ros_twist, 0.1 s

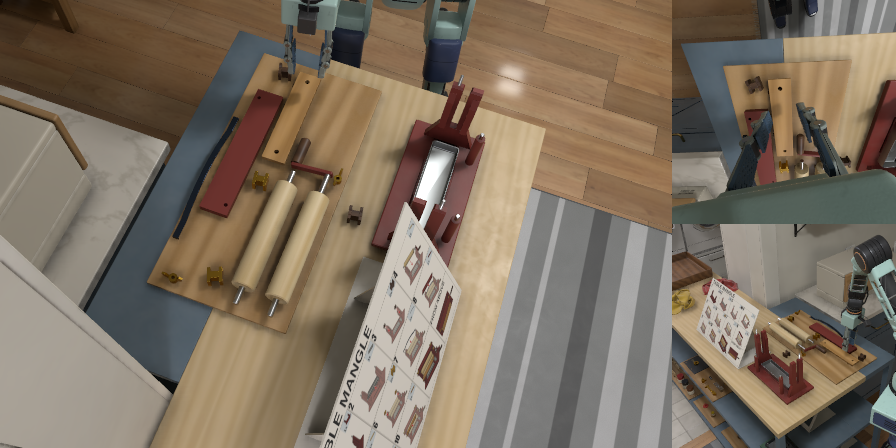R 380 -202 114, 7 -2 -100, 4 100 -2, 46. Base. Camera 1169 -136 1108, -42 2 -91, -8 100 5

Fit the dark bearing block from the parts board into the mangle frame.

twist: {linear: {x: -0.118, y: -0.136, z: -0.066}, angular: {x: 0.07, y: 0.16, z: 0.12}}
gripper: {position: 0.046}
cmd_vel: {linear: {x: 0.000, y: 0.000}, angular: {z: 0.00}}
